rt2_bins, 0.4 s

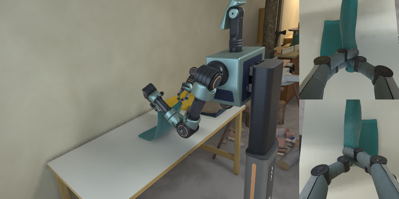R 507 -108 268, 20 53 -83, 97 3 25, 0, tips 0 5 141, 12 -3 143, -12 16 145. L 515 111 270, 20 -53 -82, -97 3 -25, 0, tips 0 4 144, 12 8 142, -12 -7 145. Base. Camera -445 1097 876, 68 -64 -35, -71 -70 -10

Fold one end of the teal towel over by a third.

0 104 127 103 131 139 133 255 128 128 128 128 128 128 128 128 128 105 128 103 126 140 124 255 128 128 128 128 128 128 128 128 128 128 128 128
